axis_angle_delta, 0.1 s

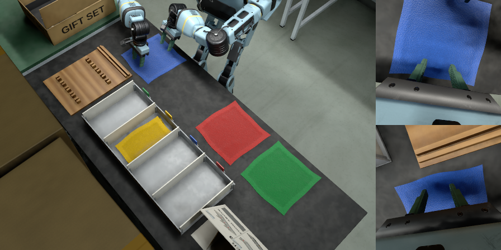R 549 -164 34, 20 -6 -98, -28 -96 0, 54. L 380 -114 34, 40 -12 -91, -27 -96 0, 55. Base. Camera 1370 766 1479, -40 -30 -87, -59 80 0

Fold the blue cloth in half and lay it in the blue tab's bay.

right position: 0.0 0.0 -1.5; rotation: 0.23 -0.93 0.29 0.1
left position: 0.0 0.0 -1.4
